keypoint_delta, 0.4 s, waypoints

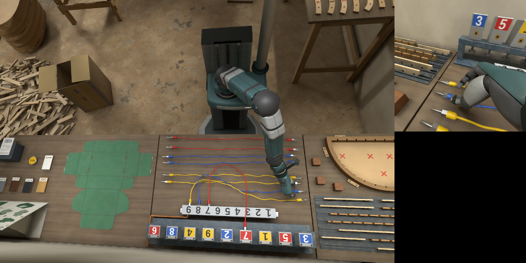R 315 1340 196, 54 84 -6, -14 3 -99, 12, tips 15 28 124, 15 66 125, 7 43 74. Base. Camera 1388, -13 92 37, 99 14 0

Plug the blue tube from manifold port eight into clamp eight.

R512526498503498502503498502t500500500i500500500m500500500 B500500500
